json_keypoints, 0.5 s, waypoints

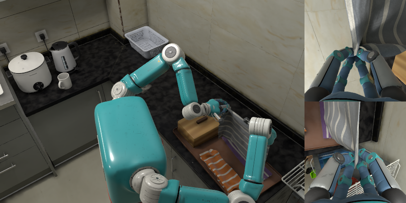R 584 -190 293, 49 24 -84, 81 -48 33, 0, tips 0 -3 123, 7 0 125, 0 8 128, -5 0 127. L 518 57 289, 92 19 -34, -11 -71 -70, 0, tips 0 8 125, 7 0 124, 0 -6 125, -5 0 127. Base. Camera -28 -786 1259, 15 71 -69, 96 -27 -7
{"right": {"points": [525.6, -219.1, 393.9, 575.7, -185.3, 289.7, 592.0, -194.9, 296.3], "thumb": [0.0, -3.3, 123.0], "index": [7.0, 0.0, 124.9], "middle": [0.0, 8.0, 128.2], "ring": [-4.6, 0.0, 127.3]}, "left": {"points": [407.9, 33.9, 329.5, 517.3, 49.7, 281.5, 519.5, 64.2, 295.8], "thumb": [0.0, 7.5, 124.9], "index": [6.8, 0.0, 123.8], "middle": [0.0, -6.3, 124.5], "ring": [-4.7, 0.0, 127.1]}, "base": [0.0, 0.0, 0.000]}

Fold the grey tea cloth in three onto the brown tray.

{"right": {"points": [526.1, -217.0, 434.1, 579.7, -181.2, 332.5, 595.7, -191.1, 339.4], "thumb": [0.0, 30.3, 90.3], "index": [-37.4, 0.0, 71.3], "middle": [0.0, -45.2, 65.4], "ring": [48.8, 0.0, 65.1]}, "left": {"points": [405.1, 25.9, 322.1, 516.8, 34.0, 277.9, 518.0, 50.9, 288.5], "thumb": [0.0, -29.0, 90.8], "index": [-36.5, 0.0, 73.0], "middle": [0.0, 38.1, 71.6], "ring": [44.3, 0.0, 67.1]}}
